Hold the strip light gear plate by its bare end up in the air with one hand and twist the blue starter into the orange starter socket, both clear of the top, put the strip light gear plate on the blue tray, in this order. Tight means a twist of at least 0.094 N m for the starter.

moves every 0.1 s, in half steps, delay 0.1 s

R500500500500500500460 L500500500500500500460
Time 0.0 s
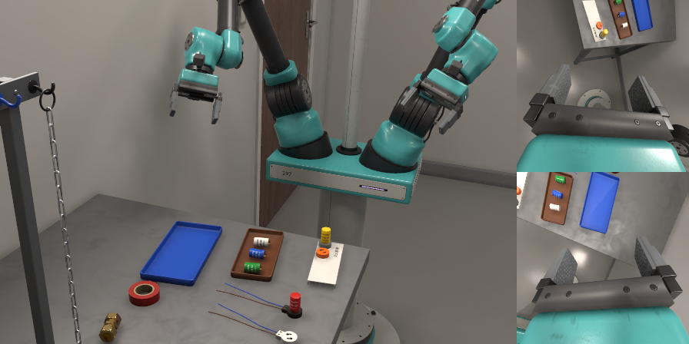C524 R466621590494574432404477484094 L600613569438570464429470564094

R502502498498498500460 L495502497500502500460
R505504493496496501460 L487506495500504500460
R509510484494490501460 L469514489500508498461
R513514475490484500460 L451522482500512498500
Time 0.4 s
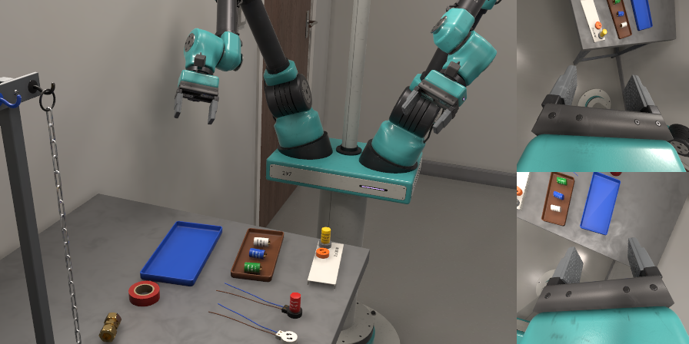C524 R467622588496572430405476481065 L596614567437570466431470567067

R517518467487480499467 L435534474500516498500
R522520462487474499500 L424538470499520496500
R525526457487470497500 L415542468497522497500
R526526461488466494500 L415540468498522498500
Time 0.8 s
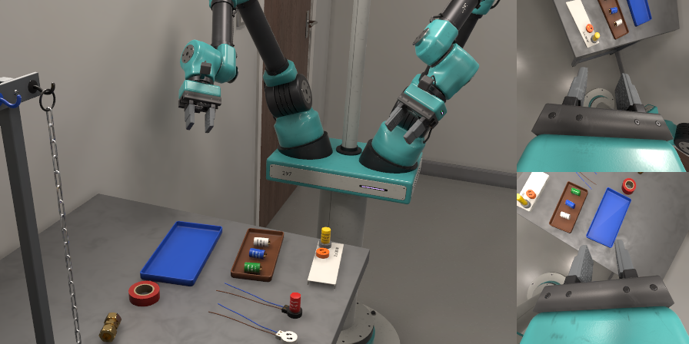C524 R472627580510565425409475467032 L580622561435571475441473576046

R528526459488464494500 L415542468498522498500
R527528457490460492500 L415542468496522499500
R529530455492458492500 L415544468496522499500
R529530456494456491500 L415542468496522499500
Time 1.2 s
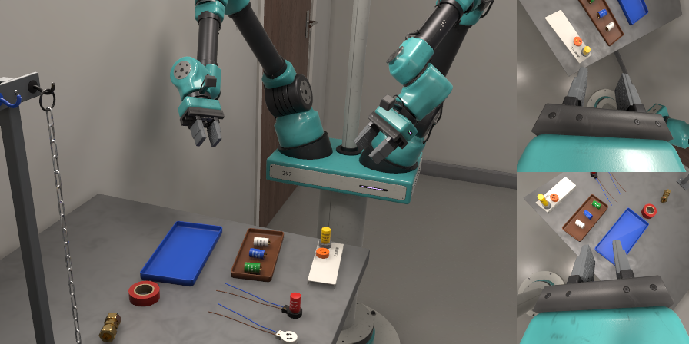C524 R477632572531559426419475447032 L564631555432572483452475584046

R531530456494454491500 L414544466494522499500
R530532458496454491500 L415544468494522501500
R528532459498454492500 L417544468494524501500
R526530459501454494500 L419544467492524502500
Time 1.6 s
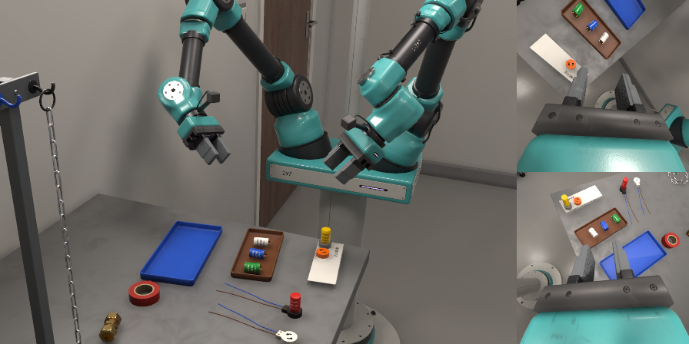C524 R485639561560554441443478421032 L543641547430572493470479593046

R525528464503458495500 L419546469492524502500
R522526468503464495500 L419548469490526502500
R515518476502474498500 L422548471491528504500
R511512483502482498500 L422552471491528504500
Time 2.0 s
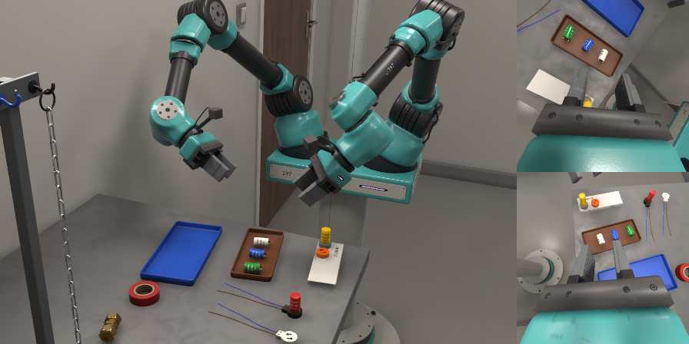C524 R489644555574553459464480409032 L528650541429571501486484598046

R505504493502490498500 L426554474489532507500
R502502498 L431558475487538507500
L444556478485538507500
L458552485487536507500
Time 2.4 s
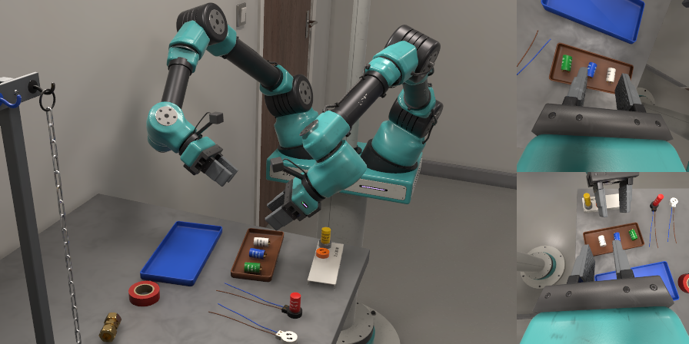C524 R490645554577552464470481407032 L512663535428568514513493599046

L473540490491528506500
L485528495495520503500
L494512499497510503500
L498504500
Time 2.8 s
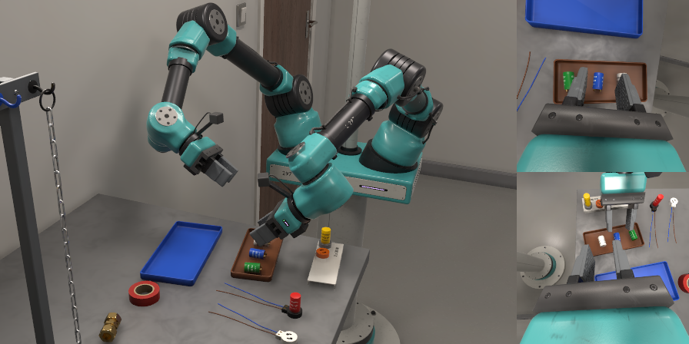C524 R490645554577552464469481407032 L507670533430567524532500595046

L500500500500500500500
hold
L500500500500500500490
L500506498
L500512498498498498500
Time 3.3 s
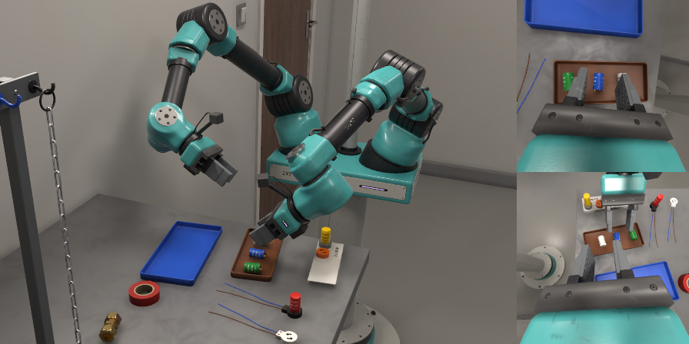C524 R490645554577552464469481407032 L506671533430567524532500595046

L500524498498494498500
L500532498498494498500
L500538498500496500500
L500532498500498500500
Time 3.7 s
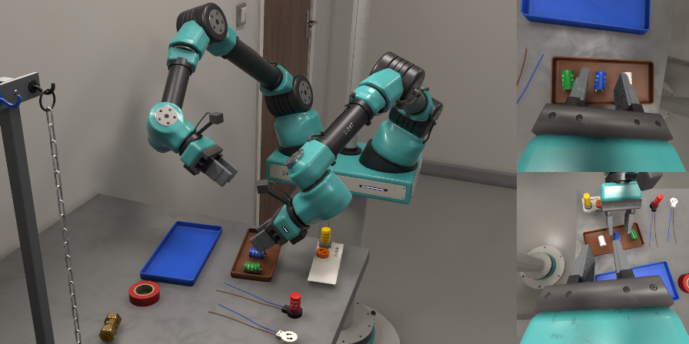C524 R490645554577552464469481407032 L506676533430568521529501596036

L502524498
L500514500
L500508500
hold
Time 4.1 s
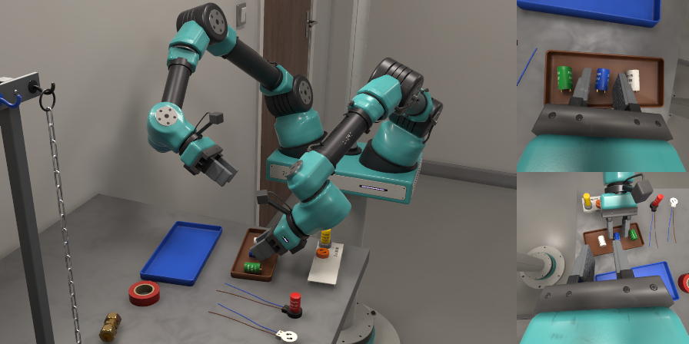C524 R490645554577552464469481407032 L506681533429568521529501596036

hold
L500500500500500500464
hold
hold
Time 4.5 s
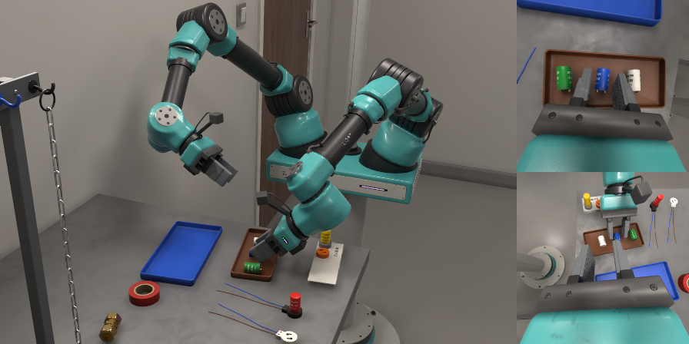C524 R490645554577552464469481407032 L506681533429568521529501596027

hold
hold
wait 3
L500490500
L500476502
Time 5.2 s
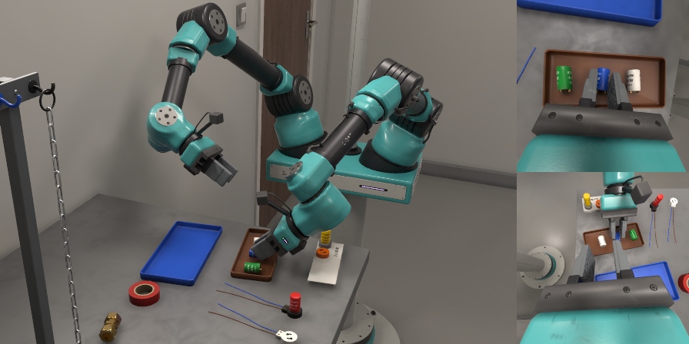C524 R490645554577552464469481407032 L506681533429568521529501596020

R507504496 L506454509501500504500
R517508492 L511436520504502507500
R530516489 L517424531505504511500
R542522486 L521418538507506515500
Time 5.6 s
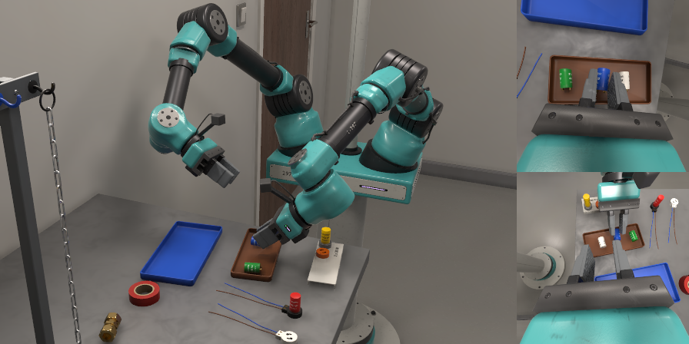C524 R492646553577552464469481407032 L508672535428566521529501596020

R547526483 L523420540507506515500
R545524484 L521426540505506515500
R534520486 L517444531505504513500
R523512491498500500500 L512466518504504509500
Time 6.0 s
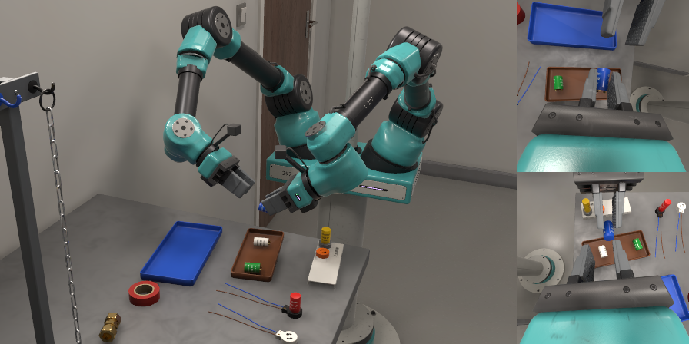C524 R501651550577552464469482407032 L512655543422557527532500595020

L504484507
hold
R500500500
hold
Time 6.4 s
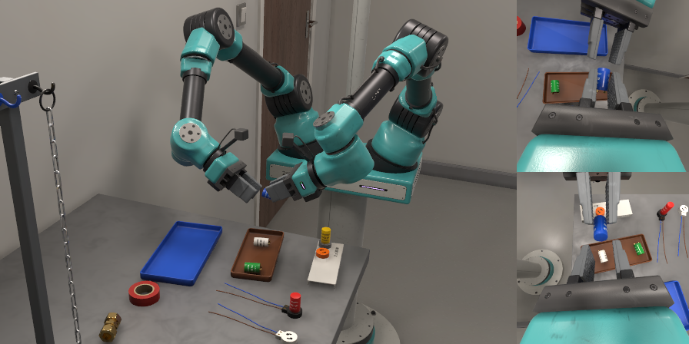C524 R504653548577552464469481407032 L513650546420553529534500594020

hold
R506502499
R513502495
R519502492
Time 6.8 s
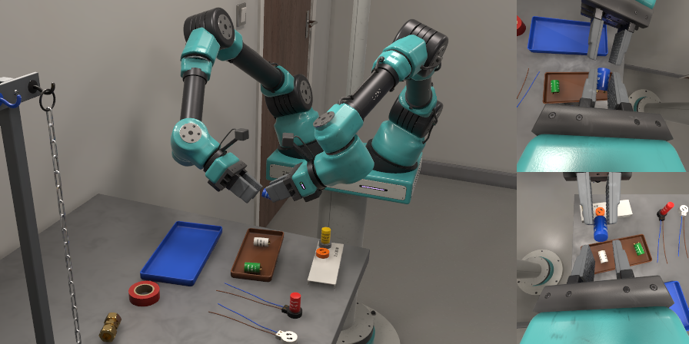C524 R505653548577552464470481407032 L513650546420553529534500594020

R521504491500502500500
R519504494
R513502495
hold
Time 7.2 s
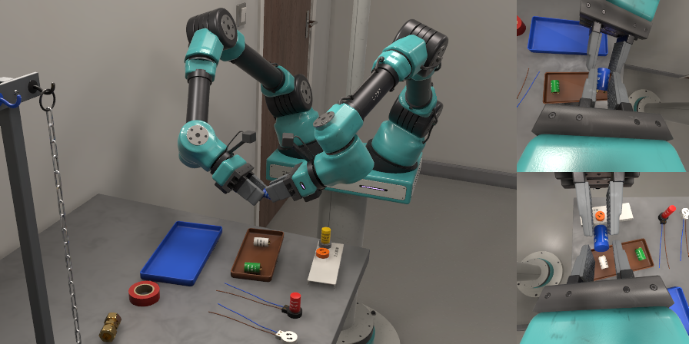C524 R509654547577552463469481407032 L513650546420553529534500594020

R502500500
R500500500500500500468
hold
hold
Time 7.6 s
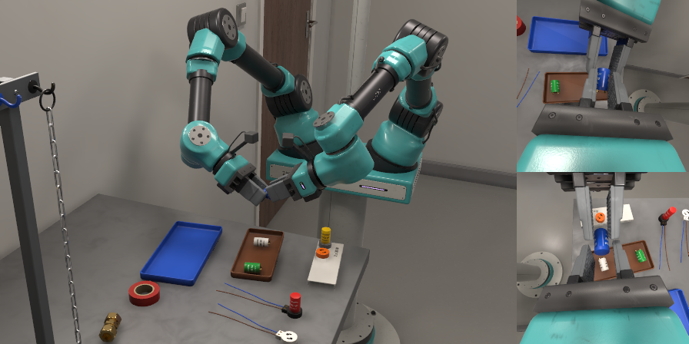C524 R510654546577552463469481407030 L513650546420553529534500594020

hold
hold
hold
L502500500500500500510
L502500500500500500507
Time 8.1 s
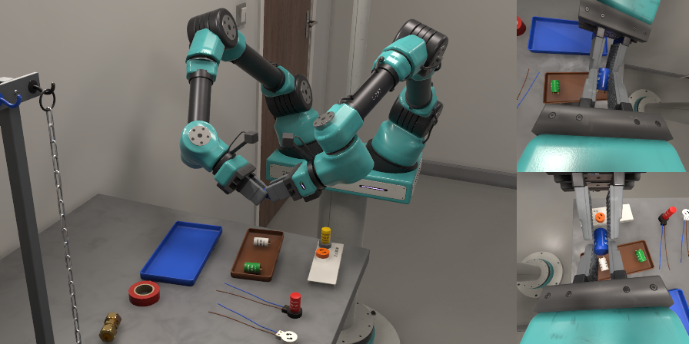C524 R510654546577552463469481407020 L513650546420553529534500594022

L500500500
hold
R498500500 L504500499500500500540
R493498504 L509498496500500500540
R483496506504502499500 L517496494496504501540
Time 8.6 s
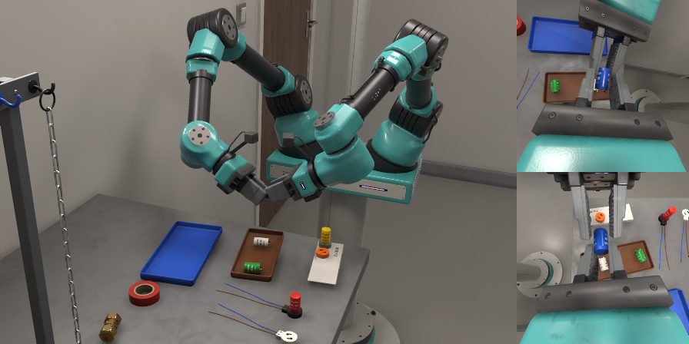C524 R509654546577552463469481407020 L514650546420553529534500594028

R476496510511508495500 L523496493489514505539
R472494511523516493500 L526498490479526509500
R468492511534524488500 L523500491470538513500
R469490509544530484500 L519502492460548515500
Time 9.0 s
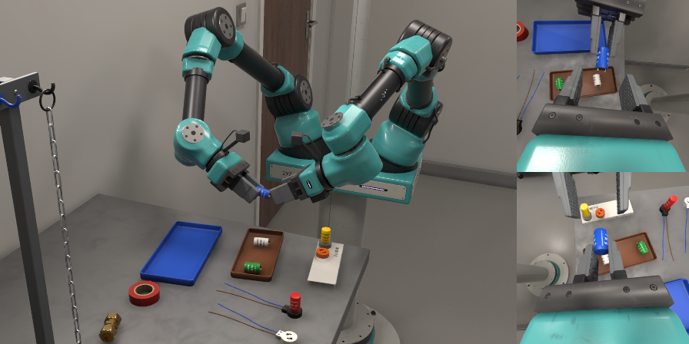C524 R504653548576554463460494408020 L519650544422553534547513587069

R473490508551534480500 L516506490457552518500
R477488507555536479500 L516508488455554520500
R475486506555538481500 L515508486455556520500
R475484506555540481500 L515508484455556520500
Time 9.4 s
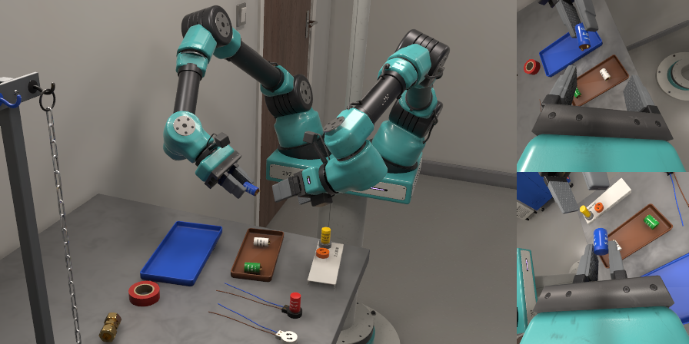C524 R499651550575556465443529423020 L522650542429555544569542559076

R477484505555540479500 L514508482455556520500
R479482505555542479500 L514510480455558520500
R479480505555542481500 L516510478457558520500
R478476503553540482500 L516512478458556522500
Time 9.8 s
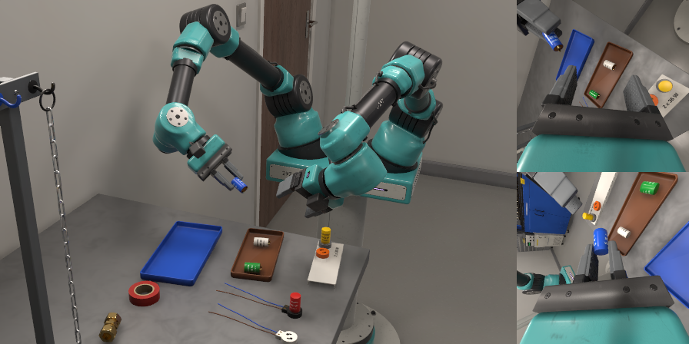C524 R493647551573559467432563463020 L526652538441562552575565508076

R480476501553540480500 L515514476458556522500
R480476501553542480500 L515514474459558519500
R480476501553542482500 L515514474461558519500
R480474501553542482500 L515514474461558519500
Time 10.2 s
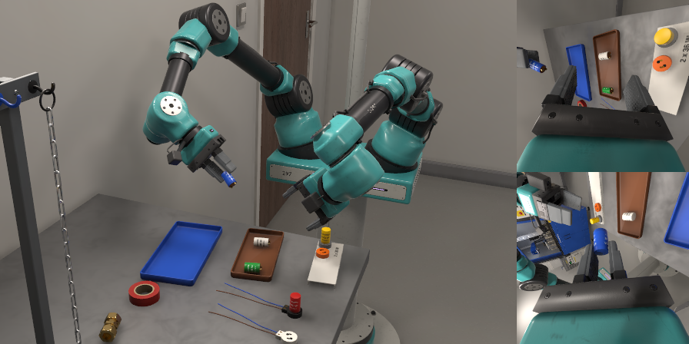C524 R488641552572562469441578519020 L530655532456571554553570451076

R480472501553542482500 L514514470462560521500
R482470500551542482500 L512516471463562519500
R482470500553544482500 L514518470463564519500
R482470500554544484500 L512516473465562518500
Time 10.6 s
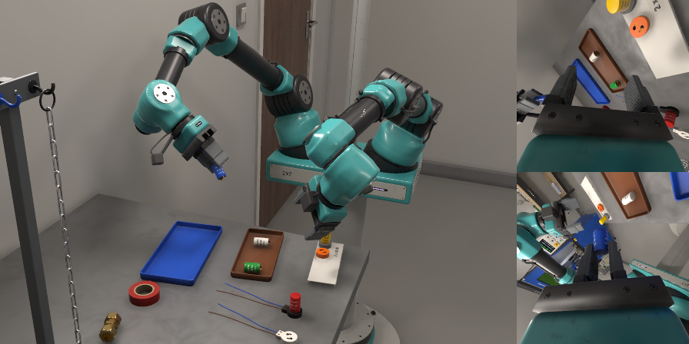C524 R484636552572564472461570559020 L533658526467580550517558420076

R481470498554544484500 L512518473467562518500
R481468498551544482500 L512518473469566515500
R481468498551546482500 L512520473469568515500
R482470500550542485500 L511518475473566514500
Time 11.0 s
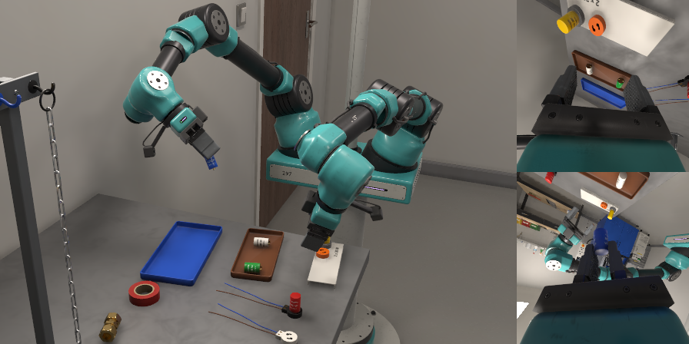C524 R480628552571566474498538592020 L536662519480589541463532413076

R485474499544536486500 L509518475474566514500
R487480499533530491500 L508518480478562511500
R492486500521520493500 L509514484483554508500
R496492499511510495500 L505514487487548505500
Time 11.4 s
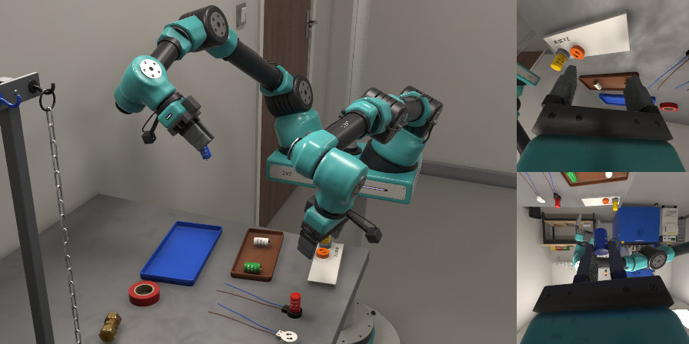C524 R477623551571567476523511597020 L538666515487593533427514433076

R500498498506504499500 L503512487489540505500
L504510491491538504500
R500500500 L504510491493536504500
L503508493493534504500
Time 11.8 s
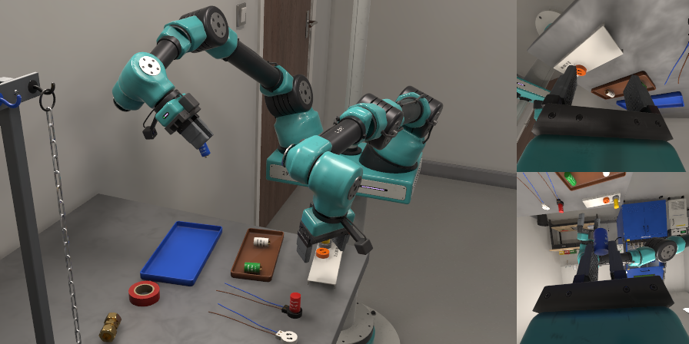C524 R477622551571567476528505596020 L539669512494596528407505463076

L503512493495534503500
L503510493495536503500
L503512493495536503500
L503508495497536503500
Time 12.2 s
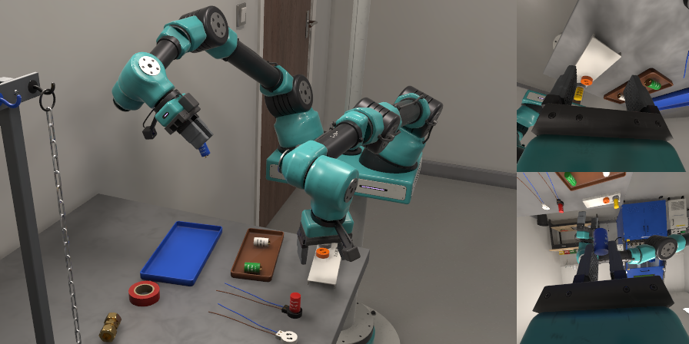C524 R476622551571567476527505596020 L539671511498597525401502485076

L501512496496534501500
L499512496496532501500
L501506496498530500500
L502508498498524500500
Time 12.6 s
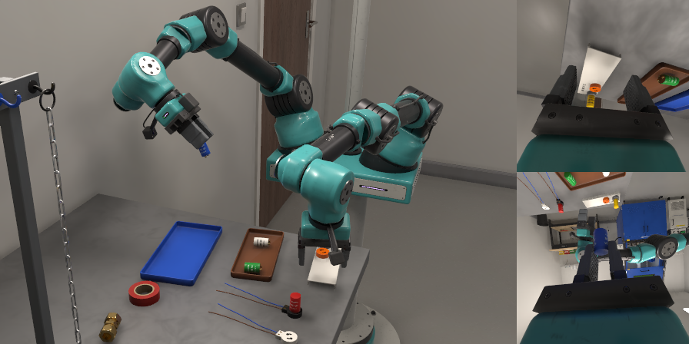C524 R476622551571567476527505596020 L540673510503598522401500514076

L500506498498516500500
L502498498500508500500
hold
hold
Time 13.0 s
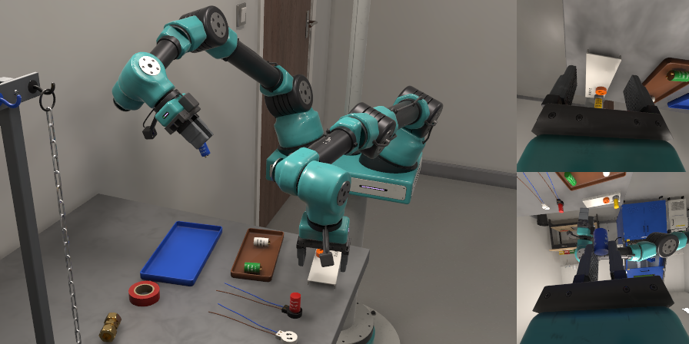C524 R476622551571567476527505596020 L540674509506598521403500524076

L500500500500500500500
hold
L500506500
L500514498498500500500
L501526496
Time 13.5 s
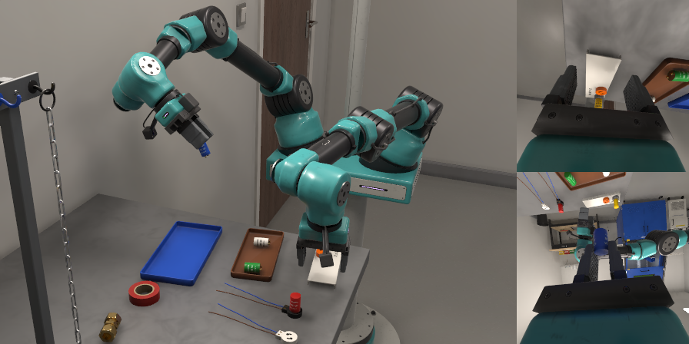C524 R476622551571567476527505596020 L540675509505598520403500525076

L501534494497500503500
L499542494
L501534496
L500530498498500500500
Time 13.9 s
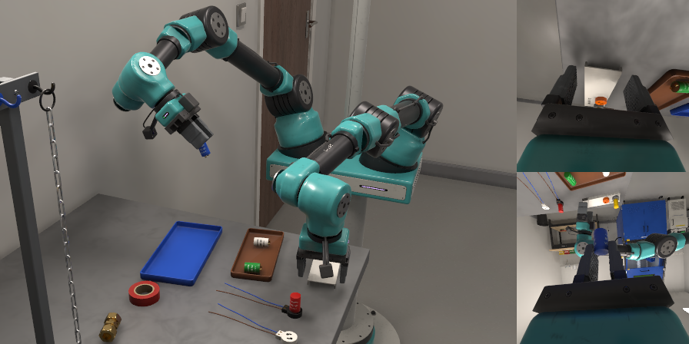C524 R476622551571567476527505596020 L540682508504598519403500525076

L500516498
L498508500
L498504500
hold
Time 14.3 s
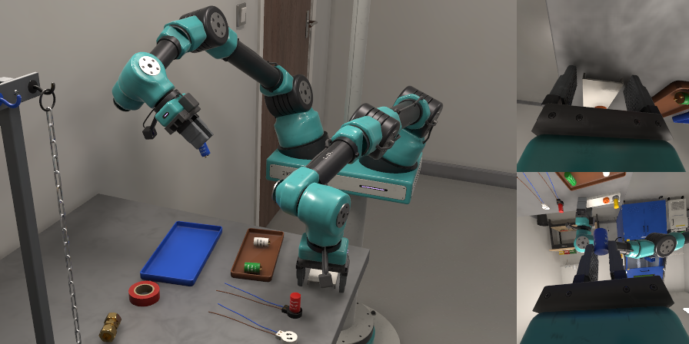C524 R476622551571567476527505596020 L540686508504598518403500525076

L500500500500500500460
L500500500500500500460
L500500500500500500460
L500500500500500500460
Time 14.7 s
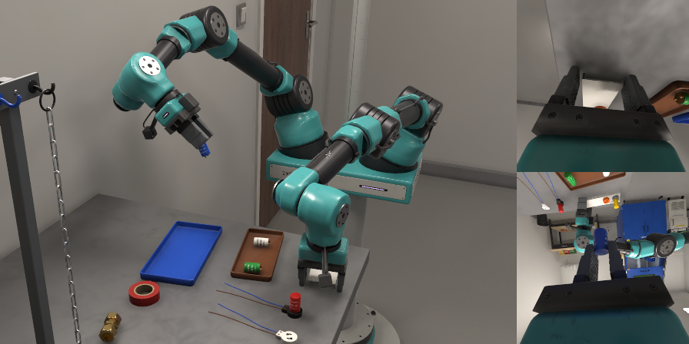C524 R476622551571567476527505596020 L540685508504598518403500525064

L500500500500500500490
L500500500500500500490
L500500500500500500490
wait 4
L500494500
L500484500
L500464500
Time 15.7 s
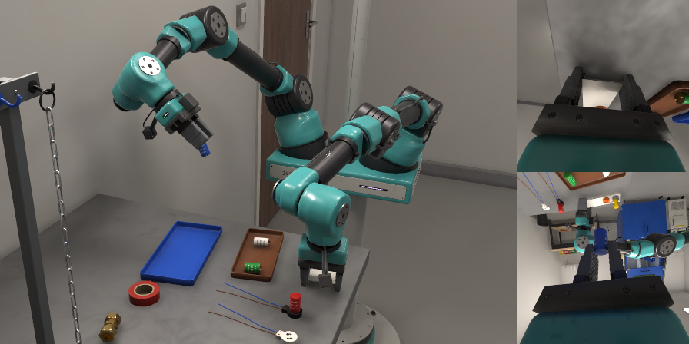C524 R476622551571567476527505596020 L540685508504598518403500525060

L500450500500496500500
L500444502497482497500
L501448504492466494500
L499452506490454492500
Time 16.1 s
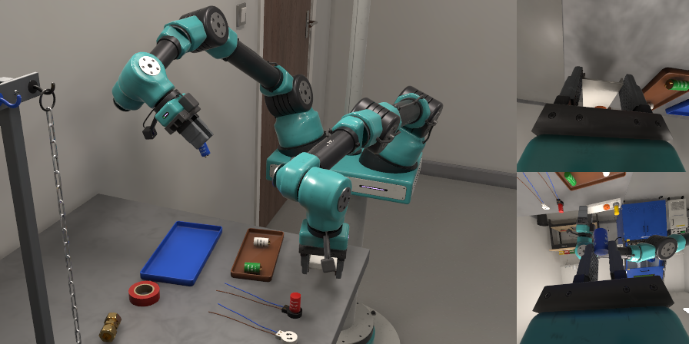C524 R476622551571567476527505596020 L540676508504599517402501519060

L498454511488448491500
L496456517488448491500
L495454522488448491500
L493460524488448492500
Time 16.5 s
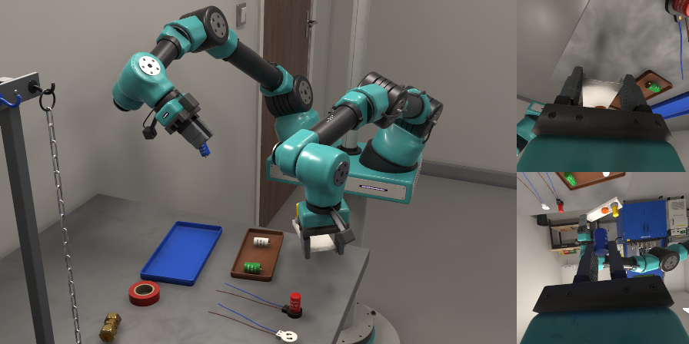C524 R476622551571567476527505596020 L539666510506599509402507481060

L492462528486448493500
L493466532486448493500
R502500500 L492466537486446493500
R509502496 L491470541485446495500
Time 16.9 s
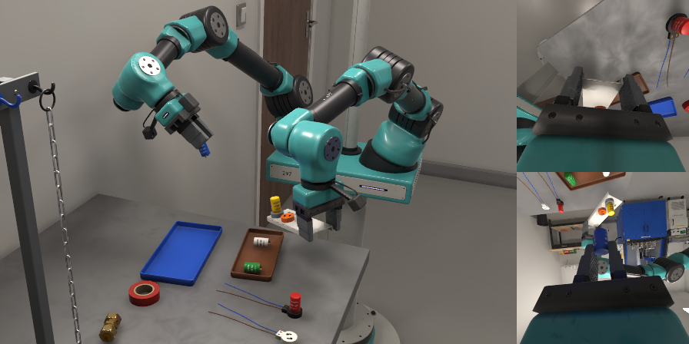C524 R476622551571567476527505596020 L538658516510600502418509444060

R523502491 L489472543485448495500
R542504484 L488474546485448495500
R556506477500500498500 L488476548483448498500
R568510472 L489476550481448498500
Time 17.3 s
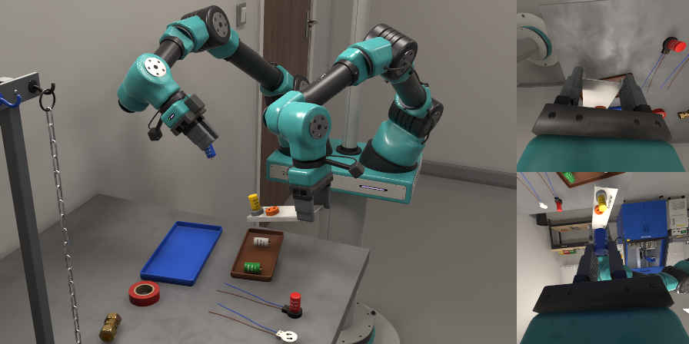C524 R483623549571567477527505596020 L535651527515599493451502413060

R566514473 L487478550482450500500
R564522475 L486480555482448500500
R554530477 L488482554482450500500
R541540482 L489486550482454500500
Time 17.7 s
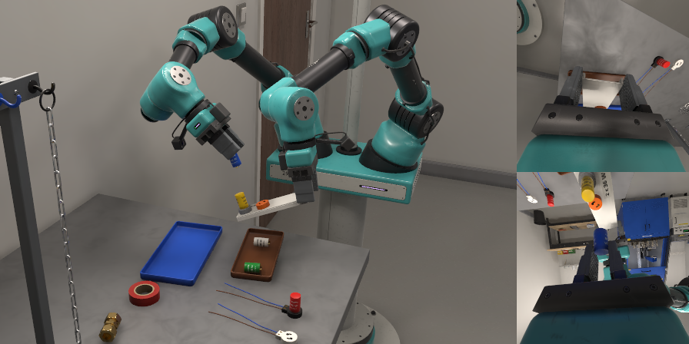C524 R497627543571566477527505596020 L532646538520597486488488401060

R530542489 L489488541484462500500
R519532494 L492492528490474500500
R509518496 L496494519494484501500
R503508497 L500498508496492501500
